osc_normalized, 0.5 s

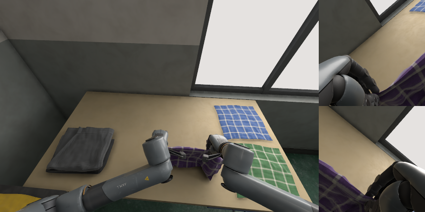R 475 -195 898, 4 0 -100, 100 0 4, 0, tips 18 42 122, 24 58 124, 6 58 124, -13 53 121. L 478 22 900, 4 1 -100, -100 0 -4, 0, tips 18 -43 121, 25 -58 124, 6 -59 124, -13 -54 121. Base. Head 5 45. Camera 152 7 1503, 69 6 -72, 9 -100 0

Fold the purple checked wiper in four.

[0.227, 0.010, -0.211, -0.010, 0.101, 0.001, 1.00, 0.000, 0.000, 0.000, 0.000, 0.000, 0.000, 0.000, 0.000, 0.000, 0.000, 0.000, 0.000, 0.227, 0.009, -0.221, 0.007, 0.096, 0.001, 1.00, 0.000, 0.000, 0.000, 0.000, 0.000, 0.000, 0.000, 0.000, 0.000, 0.000, 0.000, 0.000, 0.000, 0.000, 0.000, 0.000, 0.000]
